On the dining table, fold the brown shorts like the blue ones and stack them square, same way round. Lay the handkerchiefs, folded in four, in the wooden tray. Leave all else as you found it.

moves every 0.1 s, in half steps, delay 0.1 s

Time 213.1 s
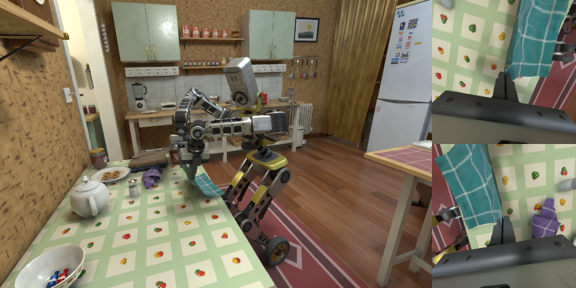C518 R454597489495597476408486464002e466524571 L472596442480597515592513536002e555541438

R447538478 L449538477
R448538480e492544473 L449538477e443520517
R453536480e496542472 L451534481
R470522487 L469522489
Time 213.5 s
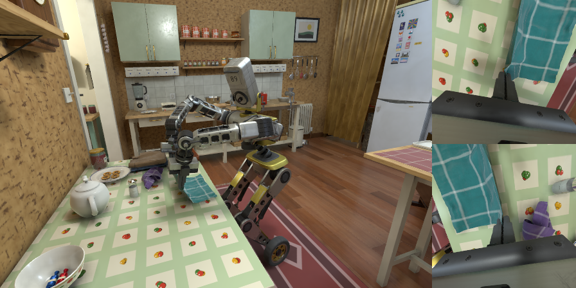C518 R442605485495597476408486464002e463534566 L461605437480597515592513536002e543545441

L491508496
R498498501
hold
hold
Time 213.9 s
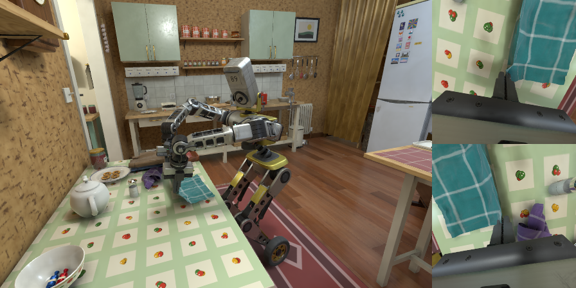C518 R439608483494597476408486464002e463538563 L457607436480597515592514536002e539547443

L500500500
R501496502 L503498501498500501500
R505488504499498507500 L510488506497496506500
R509476509497494515500e499472523 L517476511493494513500
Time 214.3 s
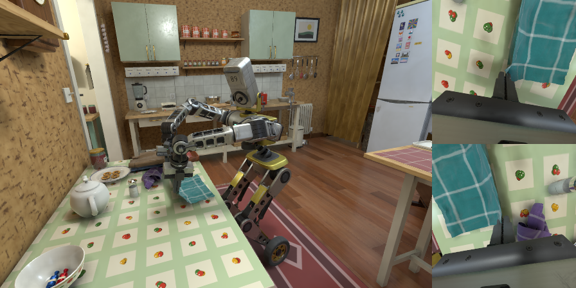C518 R439607484494597476408485464002e463538564 L458607436479597514592515536002e539547443

R511470512497492520500e501466527 L523470513491492516500
R512472514496494518500 L526472515492492518500
R524484514494498519500 L534484516493496520500
R537496519492500523500e521450523 L542498518493498520500
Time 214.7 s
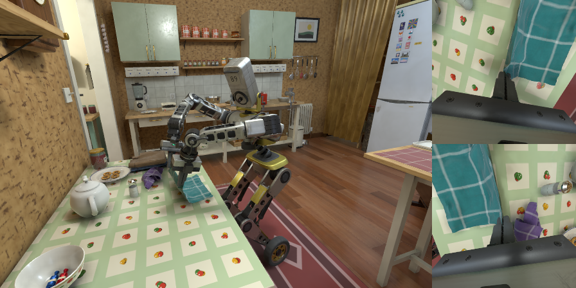C518 R441602486482595473412472461002e464531568 L463601439466594507587529540002e551542439

R544502522490500524500e522454520 L545504521490500519500
R544506522491500521500e525460516 L544506522488500520500e578522485
R545516524489500522500e525470505 L544518522489500522500
R546530523490500524500e522480495 L545530521490500524500e577546488
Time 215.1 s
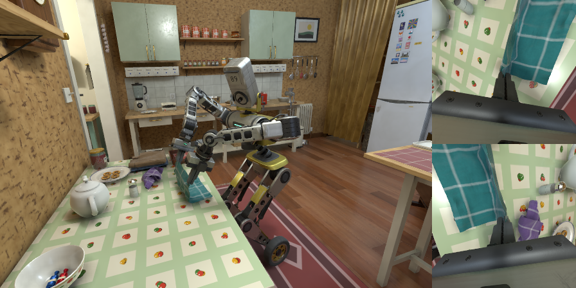C518 R450602490467588466419455463002e469521572 L472602444452588500581545537002e568544435

R546536523488500525500e516492487 L546534523488500525500e579554491
R545536521488500525500e517500477 L545536521488500525500e576552498
R540536519489500522500 L539536518489500522500
R534536516490500519500 L534536516490502519500
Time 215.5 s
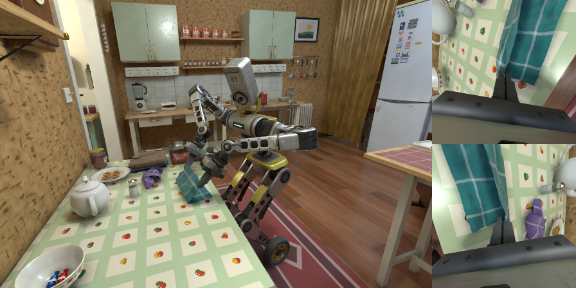C518 R460610495452578460428439467002e473518569 L482610448437577494572561533002e584554433

R531538515491500516500e502528465 L531538515491502516500
R531536515491500516500e489542467 L532538512491500516500
R529534512493502513500e482548471 L529536512493500513500
R524530510496500509500e481546478 L524532510494500510500
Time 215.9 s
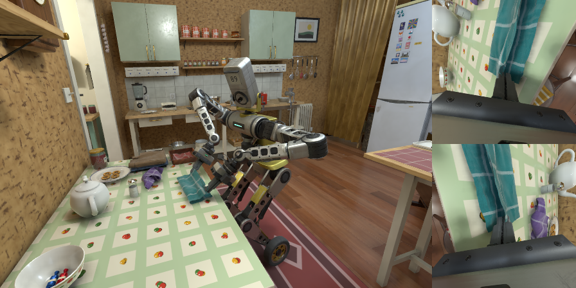C518 R467618498443568455437428471002e474523562 L489618451428568490564572529002e594562435

R513518507497500506500e487528489 L513520507
Re495512496 L504506503499500503500
hold
R500500500
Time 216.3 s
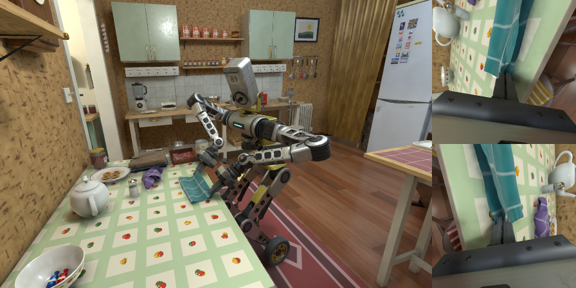C518 R470621499440565454439425473002e471530559 L491621453425565489561574528002e598565436

R499500498 L499498498
R491490496503500496500 L490488494501500497500
R482478492503502494500 L480476488503500494500
R474468489504502491500 L475470486504500491500
R474470489504500491500 L475470486504500491500
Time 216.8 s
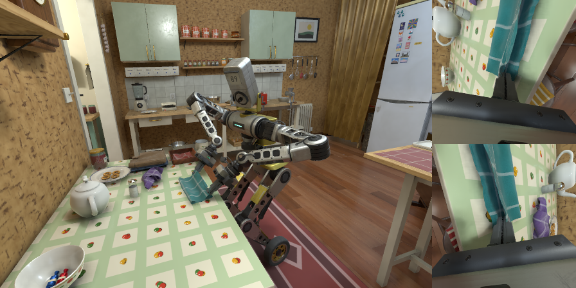C518 R468619498442567455437427472002e470528562 L489618451427567490562573529002e596563435

R473474487504500491500 L473474487502500492500
R473482487504500491500 L473480487502500492500
R473484487504500491500 L473484487504500491500
R475486488503500494500 L474486489503500494500
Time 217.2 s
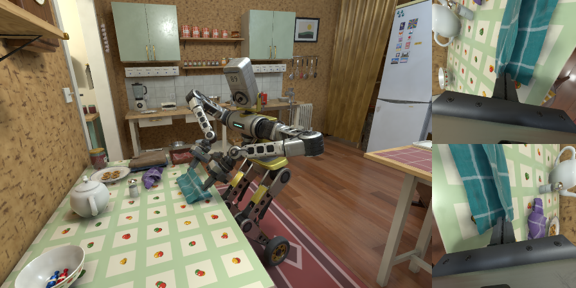C518 R462613495447573457432433470002e468525568 L483613449431572492567568530002e589559434

R490500494500500500500e502498499 L490502494500500500500
R508518502497500506500e508504485 L508518502497500506500
R518526508495500512500 L520528507496500509500
R519528510495500512500 L521528509494500510500
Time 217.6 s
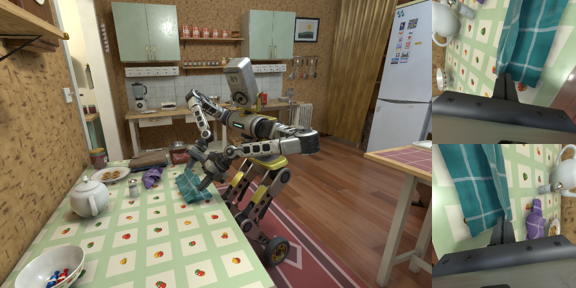C518 R460613494447573457432433470002e468525568 L481613448432573492568567530002e586558433

R520532512495500512500 L521530509495500512500
R522534511495500512500 L521532509495500512500
R515522508 L515524508498500508500
R506508503
